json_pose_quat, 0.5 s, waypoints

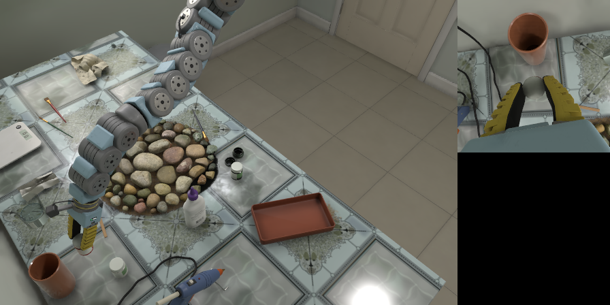R 807 154 145, 43 9 -90, 21 -98 0, 35. Base. Camera 773 785 1085, -40 -51 -76, -79 61 1
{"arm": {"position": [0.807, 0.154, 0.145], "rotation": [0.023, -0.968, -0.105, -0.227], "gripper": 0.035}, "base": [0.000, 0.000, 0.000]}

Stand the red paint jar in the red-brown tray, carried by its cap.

{"arm": {"position": [0.807, 0.154, 0.153], "rotation": [0.023, -0.968, -0.105, -0.226], "gripper": 0.025}}
